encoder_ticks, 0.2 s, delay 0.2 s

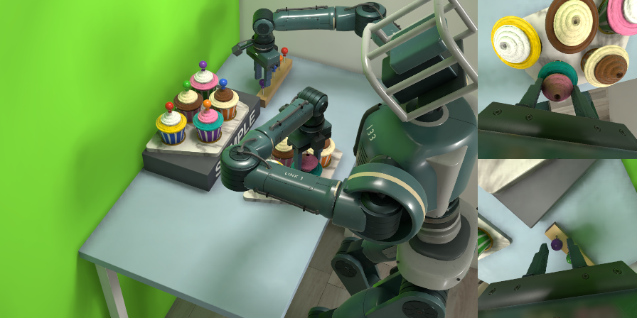R joints 86 48 -91 71 89 -86 -37, 556 -350 93, 0 0 -100, 86 -51 0, 37. L joints 90 4 -94 109 88 -86 75, 300 -63 107, 0 0 -100, -51 -86 0, 55. Torso joints 363. Base. Camera -69 1121 1381, 30 -63 -72, -91 -42 -2
3030,2595,1014,2851,3061,1073,1626,37,3068,2092,977,3291,3053,1064,2900,55,363,0,0,2048

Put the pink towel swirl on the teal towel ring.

3010,2591,1013,2844,3054,1093,1624,37,3053,2091,961,3288,3033,1076,2900,53,363,0,0,2048
